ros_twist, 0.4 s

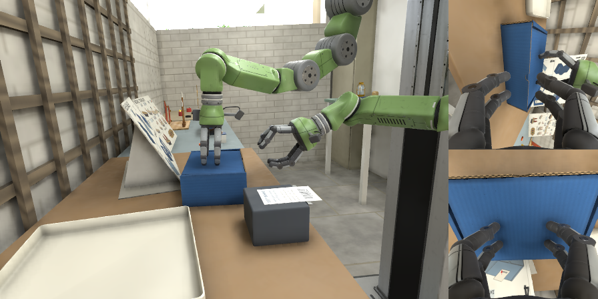R 574 -3 899, 7 0 -100, 8 100 1, 76, tips 19 -46 146, 18 46 146, -18 46 147, -18 -46 147. L 413 24 903, 89 -8 -45, 45 -4 89, 43, tips 18 30 146, 18 -30 147, -18 -30 147, -18 30 146. Base. Camera 591 797 1112, -7 -97 -24, -100 8 -5

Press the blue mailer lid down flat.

right_twist: {linear: {x: -0.001, y: 0.002, z: -0.008}, angular: {x: 0.00, y: 0.00, z: 0.00}}
right_gripper: {position: 0.076}
right_thumb: {thumb_x: 0.000, thumb_y: 0.000, thumb_z: 0.000}
right_index: {index_x: 0.000, index_y: 0.000, index_z: 0.000}
right_middle: {middle_x: 0.000, middle_y: 0.000, middle_z: 0.000}
right_ring: {ring_x: 0.000, ring_y: 0.000, ring_z: 0.000}
left_twist: {linear: {x: -0.016, y: 0.046, z: 0.006}, angular: {x: -0.02, y: -0.17, z: 0.00}}
left_gripper: {position: 0.044}
left_thumb: {thumb_x: 0.000, thumb_y: 0.000, thumb_z: 0.000}
left_index: {index_x: 0.000, index_y: 0.000, index_z: 0.000}
left_middle: {middle_x: 0.000, middle_y: 0.000, middle_z: 0.000}
left_ring: {ring_x: 0.000, ring_y: 0.000, ring_z: 0.000}
cmd_vel: {linear: {x: 0.000, y: 0.000}, angular: {z: 0.000}}
